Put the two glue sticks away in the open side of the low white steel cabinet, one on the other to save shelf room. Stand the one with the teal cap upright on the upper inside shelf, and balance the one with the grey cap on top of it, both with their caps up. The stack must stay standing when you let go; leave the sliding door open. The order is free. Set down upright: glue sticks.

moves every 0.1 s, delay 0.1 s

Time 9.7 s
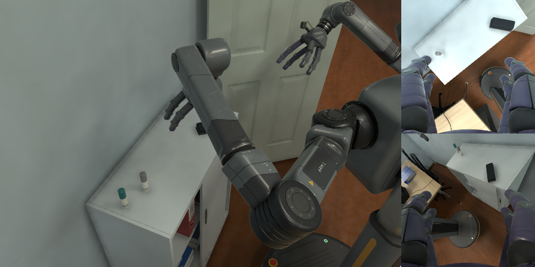C543 R591676543438562451471540587151t522413676i522587676m478587676r478413676e718684529 L491667450483595527590504544151t522588676i522412676m478412676r478588676e535636337

hold
R500498500 L500498500
R500492500e500492500 L500492500e500492500
R500484500e500484500 L500485500e500484500
R501478500e500479500 L501479500e500480500
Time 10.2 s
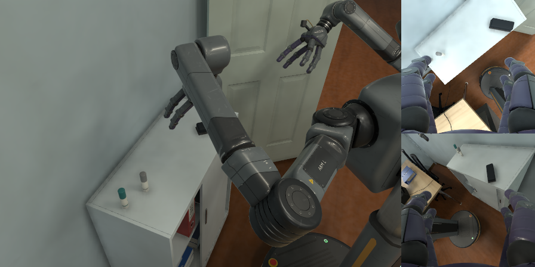C543 R591674543438561451471540587151t522413676i522587676m478587676r478413676e718683530 L491664450483595527590504544151t522588676i522412676m478412676r478588676e535635337

R501474500e499478501 L501474499e499479501
R500476500e499479501 L500476500e499479501
R500481500e500481500 L500480500e500480500
R500482500e501481499 L500482500e500481500
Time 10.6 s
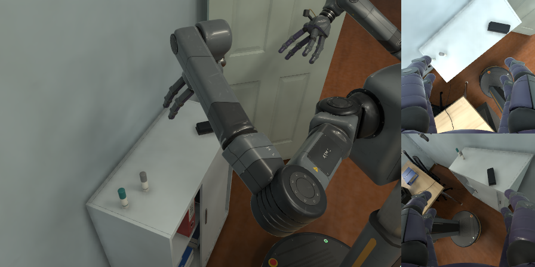C543 R591664543438562451471540587151t522413676i522587676m478587676r478413676e718673530 L491655450483595527590504544151t522588676i522412676m478412676r478588676e535626337

R500479500e500479500 L500479500e500479500
R500479500e500479500 L500478500e500479500
R500480500e500480500 L500479500e500479500
R500481500e501480500 L500481500e500480500
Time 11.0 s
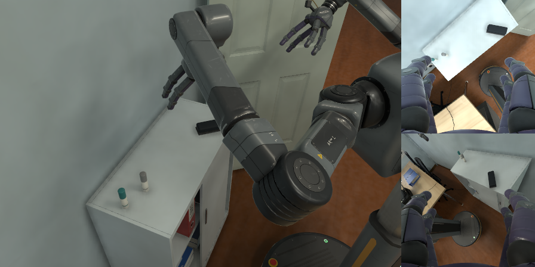C543 R591654543438562451471540587151t522413676i522587676m478587676r478413676e718664530 L491644450483595527590504544151t522588676i522412676m478412676r478588676e535617337

R500484500e501482499 L500484500e501481499
R501490500e502487498 L500490500e502485498
hold
hold
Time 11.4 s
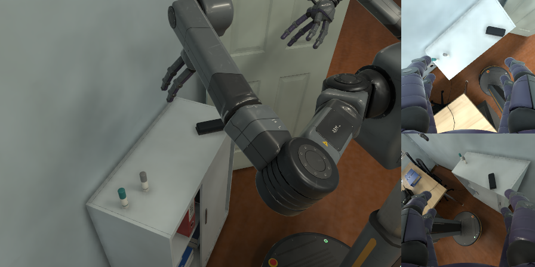C543 R591648543438562451471540587151t522413676i522587676m478587676r478413676e718656529 L491639450483595527590504544151t522588676i522412676m478412676r478588676e535608337

hold
hold
hold
L494509497503499498500t500492500i500508500m500508500r500492500
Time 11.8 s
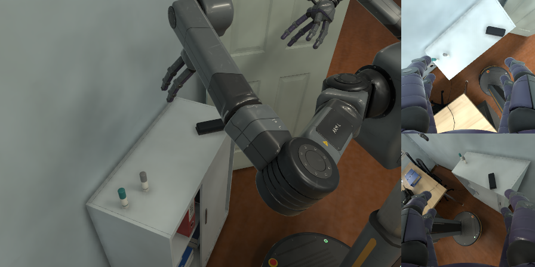C543 R591649543438562451471540587151t522413676i522587676m478587676r478413676e718656529 L491639450483595527590504544151t522588676i522412676m478412676r478588676e535608337

L487520495507499496500t500488500i500512500m500512500r500488500
L480528492510499494500t500489500i500511500m500511500r500489500
L476534490513498493500t500492500i500511500m500511500r500489500
R499500499 L474538488515497492500t500495500i500511500m500511500r500489500
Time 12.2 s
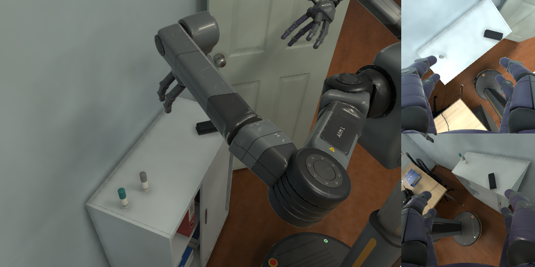C543 R592649543438561451471540587151t522413676i522587676m478587676r478413676e718656529 L486647449488593535589495545133t522576676i522424676m478424676r478576676e540612333

L473541487515497492500t500495500i500511500m500511500r500489500e516527490
L473542486515497492500t500494500i500511500m500511500r500489500e512531494
L473542485516497491500t500493500i500511500m500511500r500489500
L474541483516497491500t500492500i500511500m500511500r500489500
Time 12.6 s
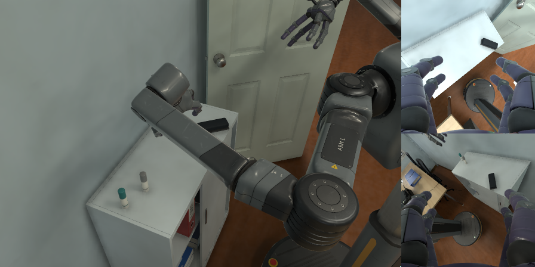C543 R591649542438562451471540587151t522413676i522587676m478587676r478413676e718656529 L474664444497583555585473545112t522569676i522437676m478437676r478563676e547623329

L474541482514496493500t500491500i500511500m500511500r500489500
L476541482510495496500t500491500i500512500m500512500r500488500
L477540482506494500500t500491500i500512500m500512500r500488500e506522501
L479539482500492506500t500491500i500512500m500512500r500488500e510517499
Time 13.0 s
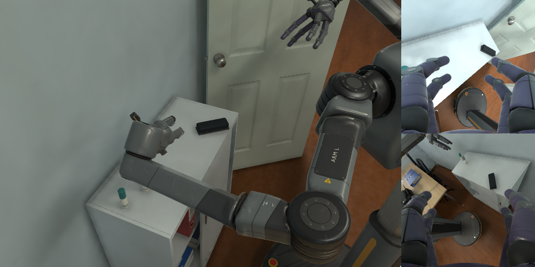C543 R591649542438562451471540587151t522413676i522587676m478587676r478413676e718656529 L463682437503570571578454542088t522558676i522451676m478451676r478549676e549635329

L480538481494490511500t500491500i500512500m500512500r500488500e513503495
L481537480492489513500t500489500i500505500m500505500r500495500e510484493
L481536479492489513500t500488500i500505500m500505500r500495500e506473493
L481536478492489513500t500488500e500471496
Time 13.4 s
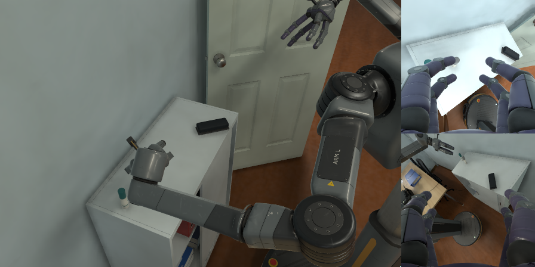C543 R591649542438562451471540587151t522413676i522587676m478587676r478413676e718656529 L453700428484572567577467554062t522546676i522464676m478464676r478536676e552637328

L482536477492489513500t500494499i500512498m500512498r500488498e498475498
L483534478492489513500t500497500i500501500m500501500r500499500
L485531479493490512500t500499500
L489525483494492510500t500499500
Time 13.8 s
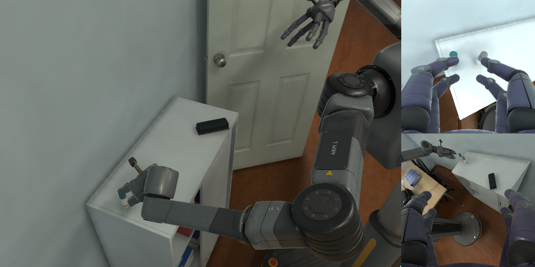C543 R591649543438562451471540587151t522413676i522587676m478587676r478413676e718656529 L443718417458574553571490570046t522535676i522470676m478470676r478530676e552628327

L492517487496494507500
L496508493498496504500
L499502498
hold
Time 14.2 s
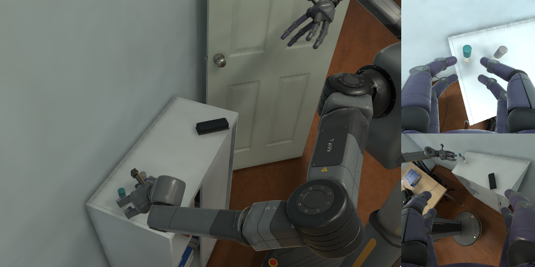C543 R591649542438562451471540587151t522413676i522587676m478587676r478413676e718656529 L439725411448572546566499576048t522534676i522467676m478467676r478533676e550626328

hold
L500500500
hold
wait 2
L494508505499500500500t500495500i500504500m500504500r500496500
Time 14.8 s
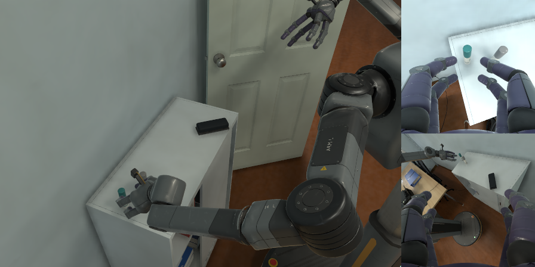C543 R591649542438562451471540587151t522413676i522587676m478587676r478413676e718656529 L439725411448572545565500576048t522534676i522467676m478467676r478533676e549625328

L487517510
L482522514t500499500i500502500m500502500r500498500
L481524515t500494499i500510498m500510498r500490498
L485520512t500499500i500501500m500501500r500499500
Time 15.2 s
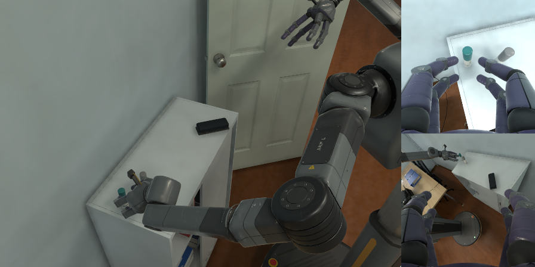C543 R592649542438562452471540587151t522413676i522587676m478587676r478413676e718656529 L436730414448573545565500576040t522530676i522470676m478470676r478530676e542629332

L490513508t500495499i500507498m500507498r500493498
L496506504t500502501i500497501m500497501r500503501
hold
Li500496501m500496501r500504501
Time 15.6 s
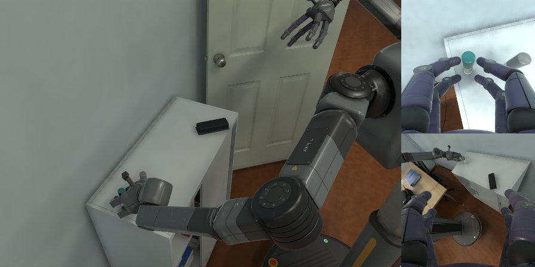C543 R591649542438562451471540587151t522413676i522587676m478587676r478413676e718656529 L429738419448573545565500576032t522526675i522475675m478475675r478525675e536633336

hold
Lt500495500i500505500m500505500r500495500
Lt500491500i500508500m500508500r500492500
Lt500495499i500506499m500506499r500494499
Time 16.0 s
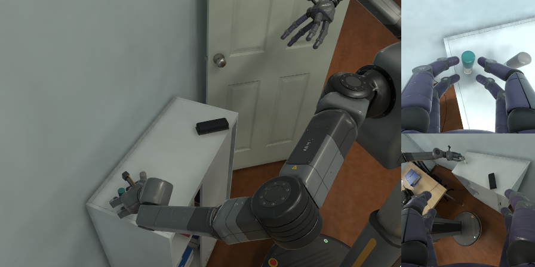C543 R591649542438562451471540587151t522413676i522587676m478587676r478413676e718656529 L429738419448573545565500576036t522528676i522473676m478473676r478527676e536633336

Lt500497500i500503500m500503500r500497500
Lt500495500i500505500m500505500r500495500
hold
Lt500498499i500502499m500502499r500498499
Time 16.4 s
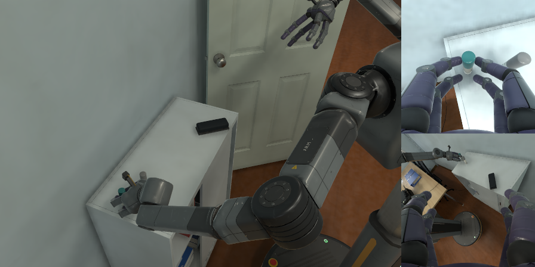C543 R591649543438562451471540587151t522413676i522587676m478587676r478413676e718656529 L429738419448573545565500576023t522521676i522479676m478479676r478521676e536633336

Lt500496497i500508496m500505497r500495497
Lt500492496i500514494m500510495r500490495
Lt500490496i500515494m500511495r500489495
Lm500508497r500492497
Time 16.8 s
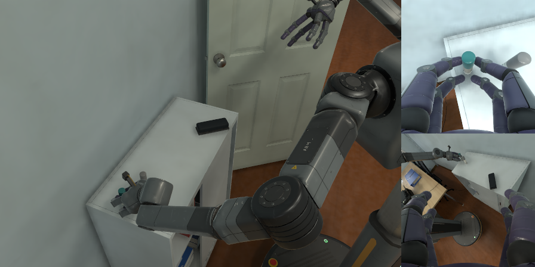C543 R591649542438562451471540587151t522413676i522587676m478587676r478413676e718656529 L429738419448573545565500576020t522519675i522481675m478486673r478514673e536633336

Lt500490496i500514495m500504499r500496499
hold
hold
L502489500
L504480500
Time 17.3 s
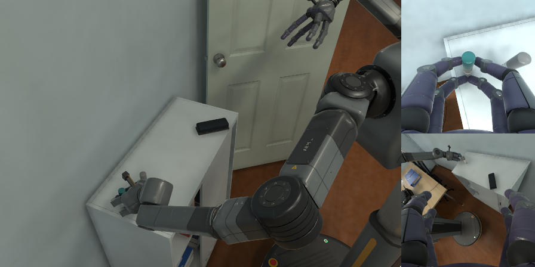C543 R591649542438562451471540587151t522413676i522587676m478587676r478413676e718656529 L429738419448573545565500576019t522519675i522481675m478492671r478508671e536633336

L508483499500499500500e504485496
L511491499500498500500e503484497
L511494498500497500500e498479499
L511495498500497500500
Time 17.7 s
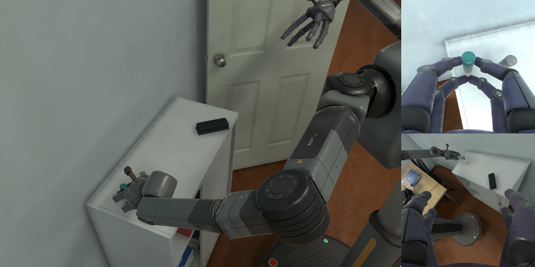C543 R591649542438561451471540587151t522413676i522587676m478587676r478413676e718656529 L433731419447573544564501577019t522519675i522481675m478492671r478508671e537625334

L511495499500497500500
L511495500500497500500
L512496501501497500500
L512498500
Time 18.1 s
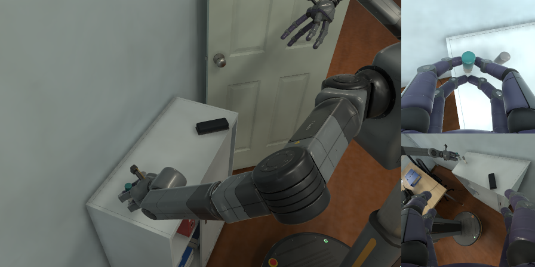C543 R591649542438562451471540587151t522413676i522587676m478587676r478413676e718656529 L437730418445573541561501580019t522519675i522481675m478492671r478508671e533611338

L512500500500498500500
L511500499
L513502499500498500500
L512501500500498500500e495487509
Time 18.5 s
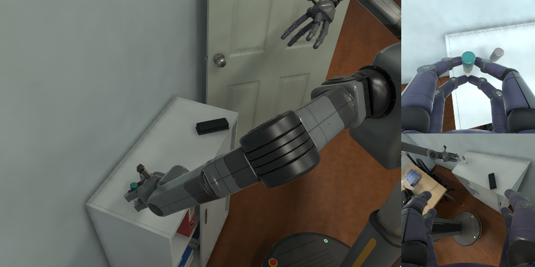C543 R591649542438562451471540587151t522413676i522587676m478587676r478413676e718656529 L442729418444573540558500582019t522519675i522481675m478492671r478508671e527598346

L512499499500498500500e499491505
L512499498500498500500e500491504
L512500498e501494502
L516500499500498501500e501492503
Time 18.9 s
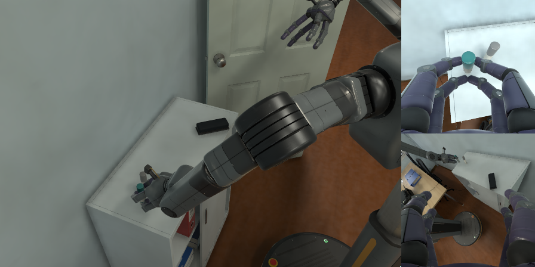C543 R591649542438562451471540587151t522413676i522587676m478587676r478413676e718656529 L448729417443573538555500583019t522519675i522481675m478492671r478508671e526593349

L533500498500496500500e501485507
L548500497500495500500e502480509
L554499496500495501500e502483508
L555500496500495500500e502489505
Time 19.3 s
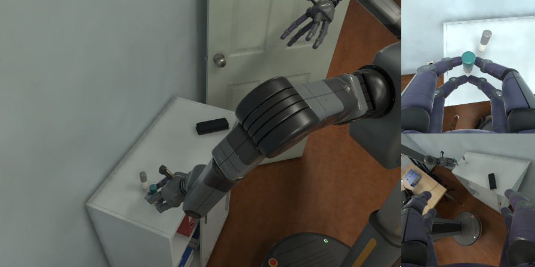C543 R591649542438562451471540587151t522413676i522587676m478587676r478413676e718656529 L461729416441573535551500586019t522519675i522481675m478492671r478508671e527587352

L554501496500495500500e500494504
L552505496500496500500e496501504
L550514497500496500500e487514505
L545524497500496500500
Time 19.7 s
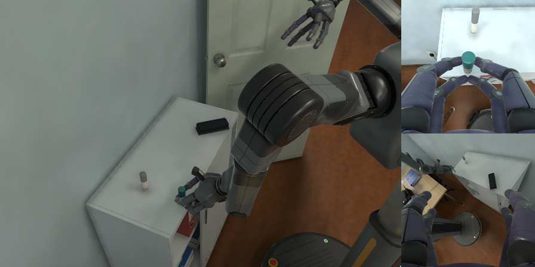C543 R592649543438561451471540587151t522413676i522587676m478587676r478413676e718656529 L483729415438573531545500589019t522519675i522481675m478492671r478508671e527584354

L534536498500496500500
L523546499500497500500
L511552499500498500500
L503553499500498500500
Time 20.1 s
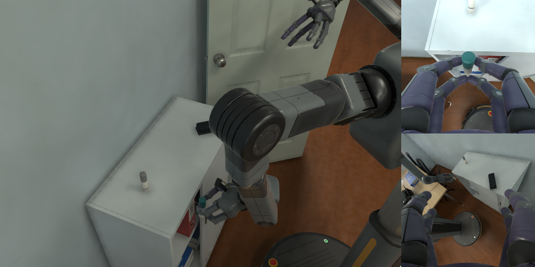C543 R592649543438562451471540587151t522413676i522587676m478587676r478413676e718656529 L501745414436572527539500592019t522519675i522481675m478492671r478508671e513601360

L500553500
L500553501499498499500
L501553500499498499500
L501553499499498500500e495549527
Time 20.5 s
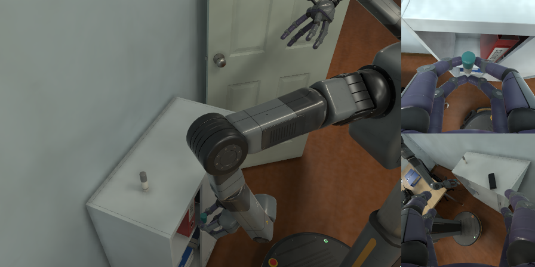C543 R591649542438562452471540587151t522413676i522587676m478587676r478413676e718656529 L502769413436572526537500593019t522519675i522481675m478492671r478508671e503626373

L500553499500498500500
L500554499500498499500
L499552501499498499500
L500552500499498499500
